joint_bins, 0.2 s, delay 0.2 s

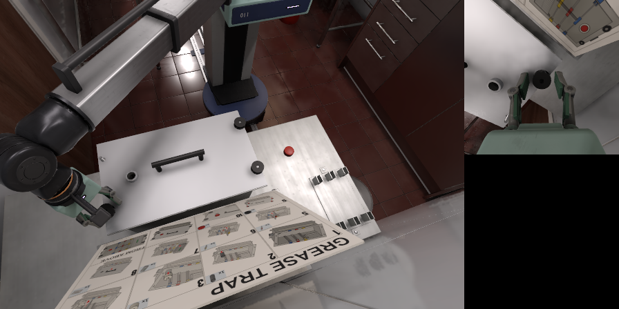R joints 44 95 236 236 11 -93 -83, 748 -625 212, 15 11 -98, 64 -77 1, 48. Torso joints 589. Camera 931 -418 767, -38 19 -91, 32 95 6

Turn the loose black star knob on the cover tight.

124 128 129 129 112 125 131 128 128
